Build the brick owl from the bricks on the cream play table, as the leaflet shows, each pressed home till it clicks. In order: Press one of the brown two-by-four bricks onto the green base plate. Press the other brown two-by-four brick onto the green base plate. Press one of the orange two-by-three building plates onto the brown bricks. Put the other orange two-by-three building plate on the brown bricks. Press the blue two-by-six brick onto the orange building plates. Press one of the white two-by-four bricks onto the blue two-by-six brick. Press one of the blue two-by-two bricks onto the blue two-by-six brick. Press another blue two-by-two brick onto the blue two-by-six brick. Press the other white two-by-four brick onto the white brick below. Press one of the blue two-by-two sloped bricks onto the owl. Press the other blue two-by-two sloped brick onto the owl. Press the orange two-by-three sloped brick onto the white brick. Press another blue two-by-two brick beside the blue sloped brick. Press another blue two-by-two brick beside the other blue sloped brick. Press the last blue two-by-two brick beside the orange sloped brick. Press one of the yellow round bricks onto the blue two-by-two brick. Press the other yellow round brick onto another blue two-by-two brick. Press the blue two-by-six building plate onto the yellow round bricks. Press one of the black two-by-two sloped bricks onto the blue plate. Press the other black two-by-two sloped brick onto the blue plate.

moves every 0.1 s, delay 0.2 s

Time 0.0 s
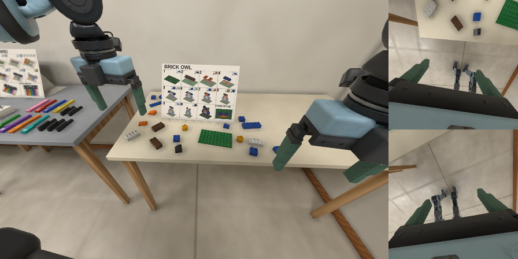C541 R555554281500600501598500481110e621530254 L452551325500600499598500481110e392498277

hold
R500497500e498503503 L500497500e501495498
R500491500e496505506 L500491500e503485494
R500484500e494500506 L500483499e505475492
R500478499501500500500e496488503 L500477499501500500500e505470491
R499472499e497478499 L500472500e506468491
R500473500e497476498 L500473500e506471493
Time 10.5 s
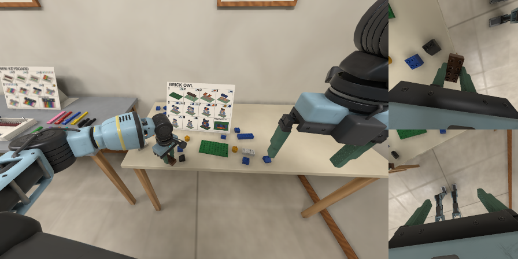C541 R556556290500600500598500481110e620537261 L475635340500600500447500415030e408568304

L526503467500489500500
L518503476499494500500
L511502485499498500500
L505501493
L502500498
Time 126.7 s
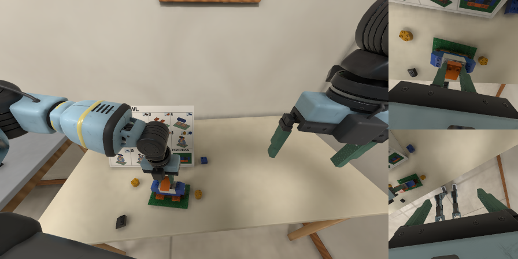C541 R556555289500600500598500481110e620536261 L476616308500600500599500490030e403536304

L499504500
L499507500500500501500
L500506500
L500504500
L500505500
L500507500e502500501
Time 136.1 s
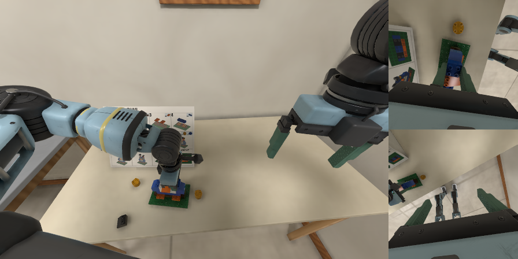C541 R557557290500600500598500481110e620537261 L484622307499600500489500401030e411541308

L499502500
L499501500
hold
hold
L500501500500500500520
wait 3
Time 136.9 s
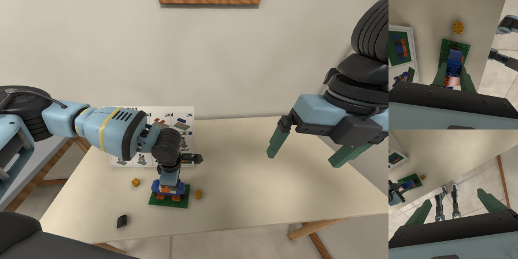C541 R557557290500600500598500481110e620537261 L484622307500600500489500401048e411541307

hold
hold
L500497500
L500490500
L500481500
L500473499
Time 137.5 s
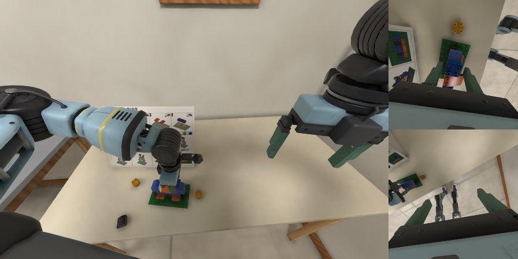C541 R557557290500600500598500481110e620537261 L484620307499600500489500401050e410540307

L500472499e498484497
L500479500e499485498
L500488500
hold
L500498501
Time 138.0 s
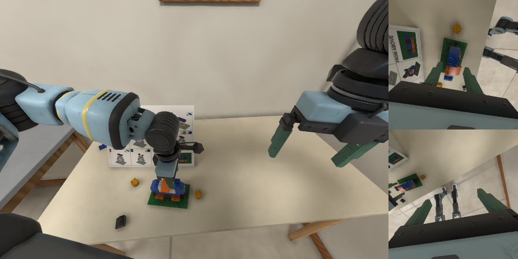C541 R556554289500600500598500481110e620535261 L484606306499600500489500401050e409531305

hold
hold
B501501500
B504505500
B510512500
B516519500
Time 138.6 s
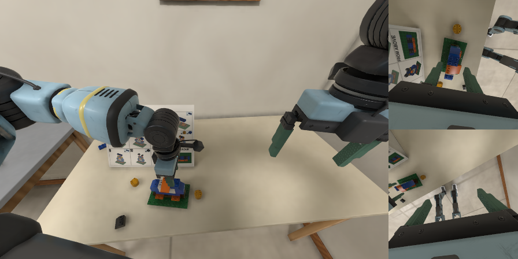C541 R556554289500600501598501481110e619535261 L483605306499600500489500401050e408531305

B521525500
B525530500
B527533500
B528534500
B528533500
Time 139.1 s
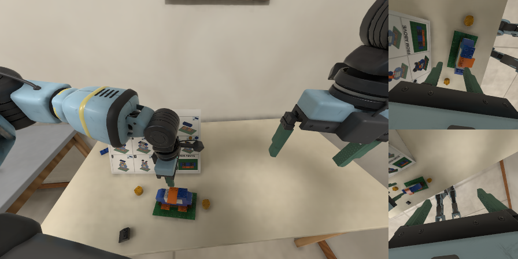C541 R556554289500600501598501481110e620535261 L484606306499600500489500401050e409530305

B526531499
B523528499
B519523500
B514516500
B508509500
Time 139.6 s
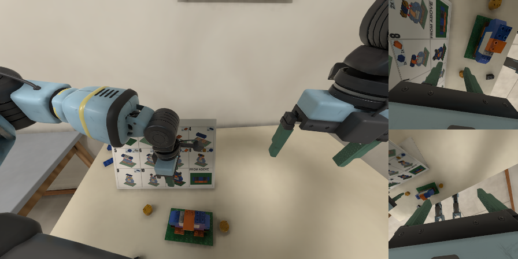C541 R556554289500600500598500481110e619535261 L484606306500600500489500401050e408530305

hold
L501499498
hold
hold
hold
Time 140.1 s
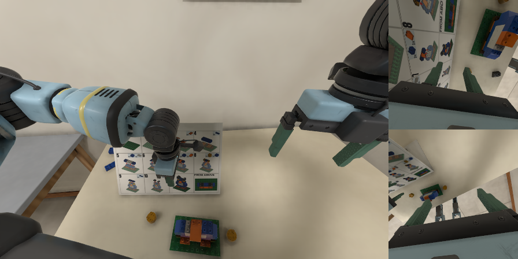C541 R556554289500600500598500481110e619535261 L483606306499600500489500401050e409531305

hold
hold
L492495500
L480489500
L464480500500499500500
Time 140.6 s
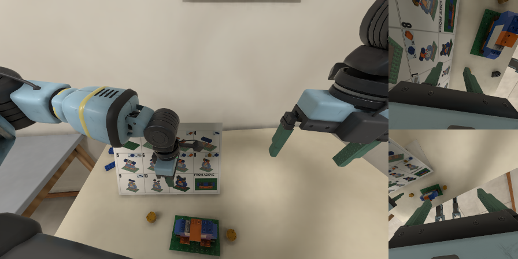C541 R556554289500600500598501481110e619535261 L482605306499600500489500401050e407530304

L452472500500498500500
L444469501500496500500e446493463
L441472503500496500500e447498458
L438480507500495500500e451509456
L436489513499495500500e456515456
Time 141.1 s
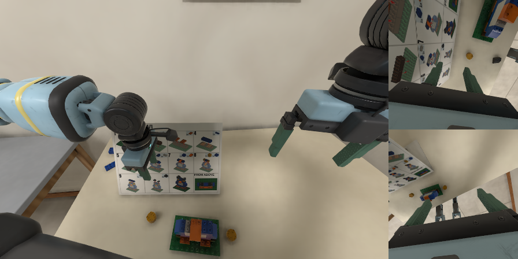C541 R556554289500600501598501481110e620535261 L460593307500600501493501400050e382528288

L437496520499495501500
L438499527500495501500
L441500533500495501500
L444500538500495501500
L449502542500495501500
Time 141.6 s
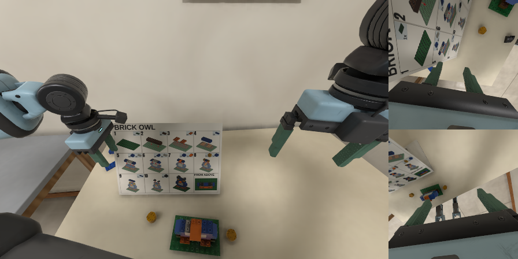C541 R556554289500600501598501481110e620535261 L427588317500600500502500400050e365537269

L454507546501495501500e504499506
L462520546501495501500e508499514
L470534543501495500500e511502519
L476547540500495500500e514505524
L480554538501495501500
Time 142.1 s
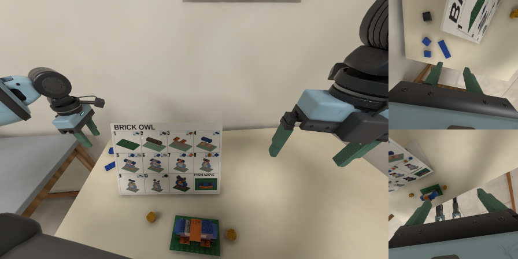C541 R556554289500600500598500481110e620535261 L404594340500600500511500401050e367538273

L482556536501496501500
L483555534501496501500
L485548530
L488539525
L492528518501499501500
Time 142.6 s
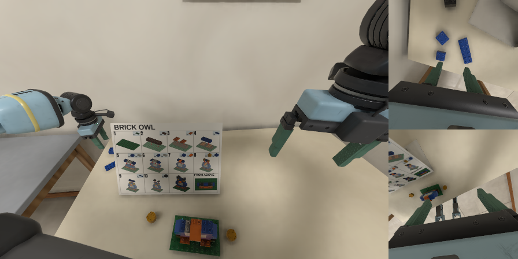C541 R556554289500600501598500481110e620535261 L393621358500600499519499402050e378546287

L495518511
L498508506501500500500
hold
hold
hold
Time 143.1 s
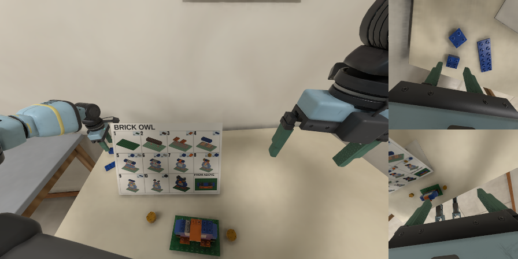C541 R556554289500600500598500481110e620535261 L390632365500600500520500402050e384551292

L500508501500501500500e504500503
L500516501
L500520501500502500500
L500520500
L500515501
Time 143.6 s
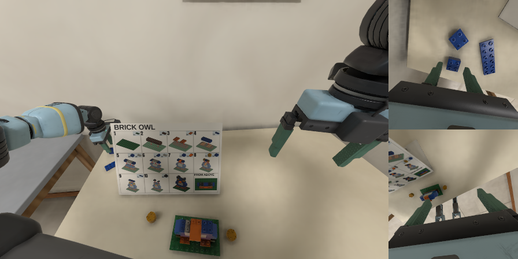C541 R556554289500600500598500481110e620535261 L390638365500600500518500402050e386553293

L500509500501501500471
L500504500
L500501500500500500500
hold
hold
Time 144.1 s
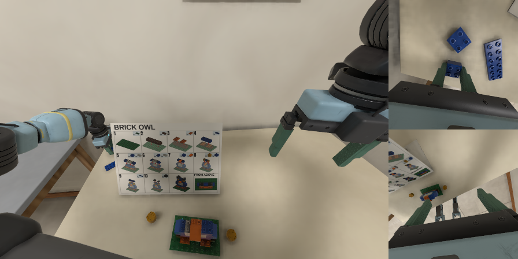C541 R556554289500600500598500481110e620535261 L390642365500600500517500401031e387556294

hold
L500499500
L500491500
L500480499
L504465493
L509454486e479472483
L514447478500501500500
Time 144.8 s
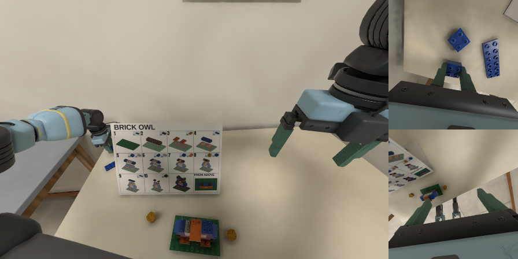C541 R556554289500600500598500481110e620535260 L391634364500600500517500401031e383551292

L518446472499502500500
L520447470499503500500
L520448470499503500500
Re500500500 L520447470499503500500e487484480
L520448471499504500500
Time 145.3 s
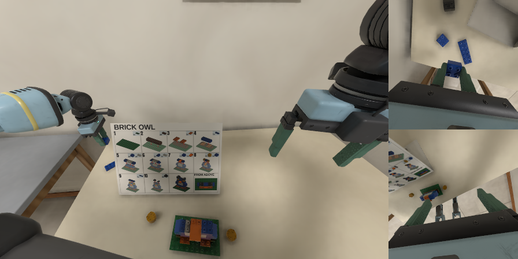C541 R556554289500600500598500481110e620535261 L399608352500600501514501401031e371540279

L521450472499504499500
L522455471499503499500
L527466466499503500500
L534479460499503500500
L540491457499503500500e498493494
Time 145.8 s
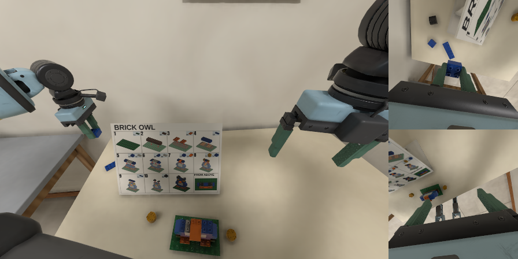C541 R556555289500600500598500481110e620536261 L410582337500600501508501400031e367535271

L545497455499504500500e501494500
L547500456498504500500e505492506
L548501457498503499500
L550501459499503499500
L551500460499504500500
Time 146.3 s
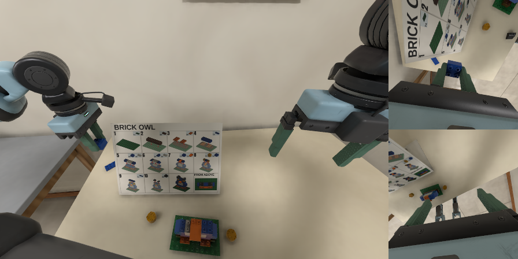C541 R556554289500600500598500481110e620536261 L432578314499600501502501400031e368531272

L552502461499504500500e527478527
L553505463499503499500e536476530
L553513466499503499500e543480534
L551523470499503499500e549486536
L548533474499504499500e554494536
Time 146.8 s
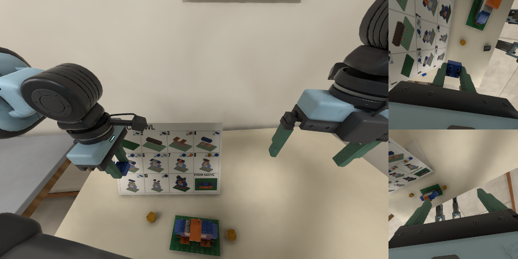C541 R556554289500600500598500481110e619535261 L459580293499600501496501400031e384520287

L545539477499504499500e557503535
L544542478e562511533
L542540480500502499500e561515528
L536537482e554516521
L528531486
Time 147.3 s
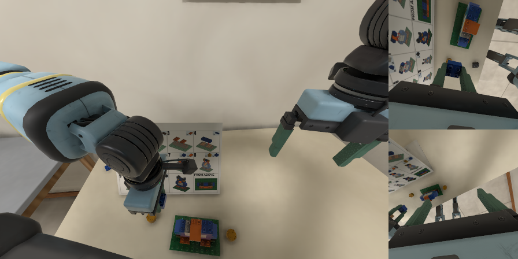C541 R556554289500600500598500481110e620536261 L483598280500600500491500400031e416522304

L519522491
L511515495
L505507498
hold
hold
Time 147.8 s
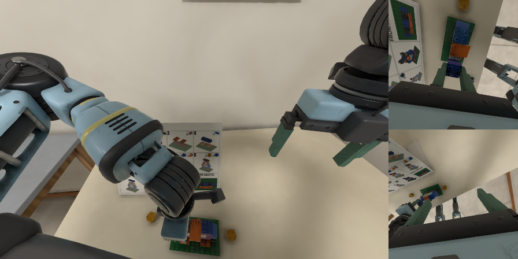C541 R556554289500600500598500481110e619535261 L494611275500600500490500401031e430528309

L500508500
L501515500500501500500
L502516500
L502512500
L501507500
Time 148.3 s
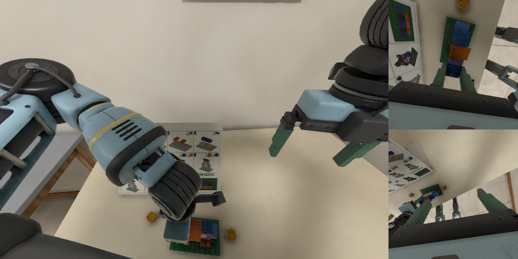C541 R556554289500600500598500481110e620535261 L494615275500600500489500401031e431531310

L500505500
L500505500
L500507500
L500508500
L500508501
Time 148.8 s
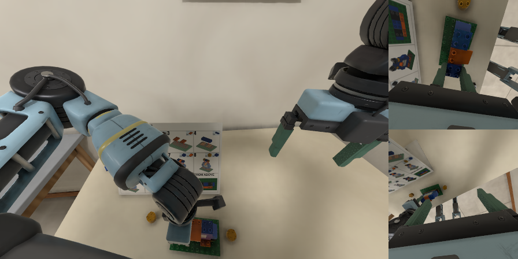C541 R556554289500600500598500481110e620535261 L495618275501600501489501401031e432533310

hold
hold
L500504500
L500501500
L500500500
hold
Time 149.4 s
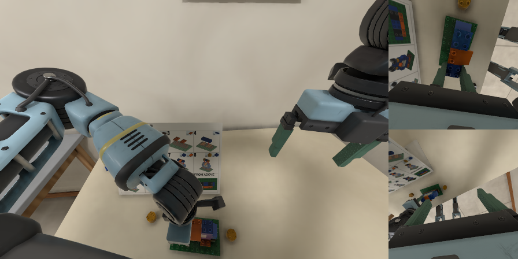C541 R556554289500600500598500481110e620536261 L494619275501600501489501401031e432533310

hold
L500500500500500500520
hold
hold
hold
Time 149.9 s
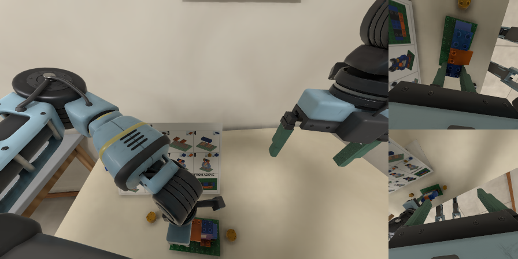C541 R556554289500600500598500481110e620535261 L494619275501600501489501401045e432533310

hold
hold
L500495500e500494499
L500486500e497487498
L498474502e491481496
Re501499499 L495464505500499500500e483476493
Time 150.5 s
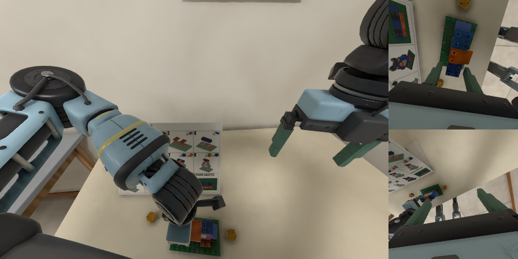C541 R556554289500600500598500481110e620535261 L495616275501600501489501401051e432531310

L486462514500498500500
L474468526499496500500
L465471537500492500500
L459473541500489500500
L458473542500487501500e445495474
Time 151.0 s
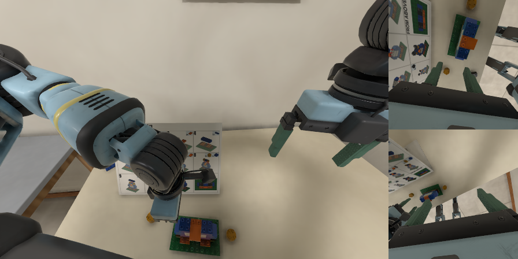C541 R556554289500600500598501481110e620535261 L482597288501600501498501400051e412522303

L458473543500486501500e453497473
L459473544500485500500e460500474
L458473544500485500500e466502476
L458473544500485501500e475501480
L458473543500485501500e482501484
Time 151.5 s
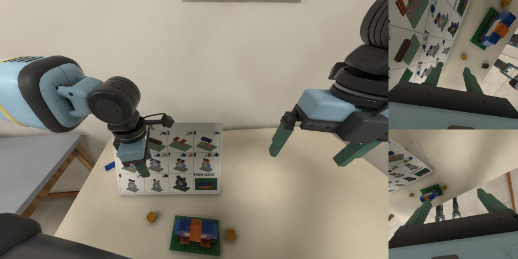C541 R556554289500600501598501481110e620535261 L460582311501600500524500403051e387521289

L458473544500485501500e486502488
L458475544500485501500e492500492
L456481546500485501500e496498495
L455488548501485501500
L454495548501485501500
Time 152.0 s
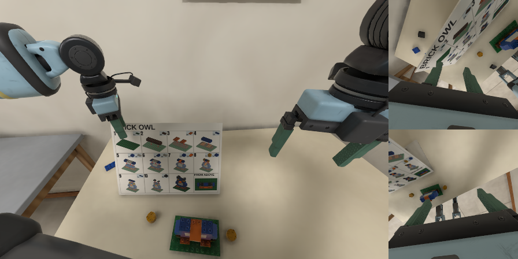C541 R556554289500600500598500481110e620535261 L440570332501600499547499412051e380522283

L455502548500485501500
L460514543500485501500
L469531535501486501500e507509511
L477546526501486501500e504514509
L483557520501486501500e503519509
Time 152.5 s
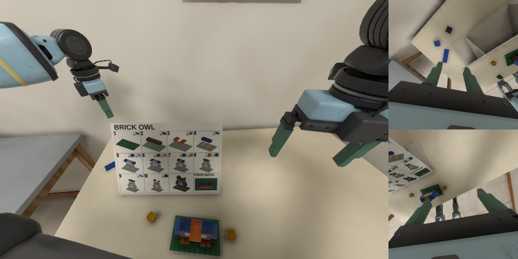C541 R556554289500600500598500481110e620535261 L418575355501600499569499428051e382526287

L486564516501485501500e502523508
L488565515501485501500e505523511
L488565515500486501500e509525511
L488564515500489500500e512527513
L489559513501492500500e513525513
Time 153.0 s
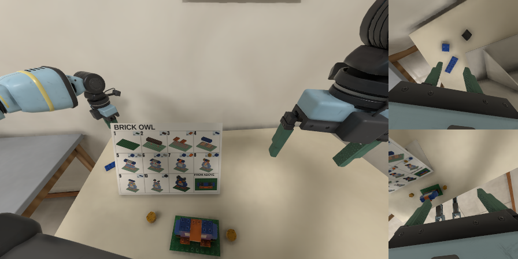C541 R556554289500600500598500481110e620535261 L410607364500600499586499448051e384537292

L491551511501495501500
L494538508
L496525506501499500500
L499513504
L500506501
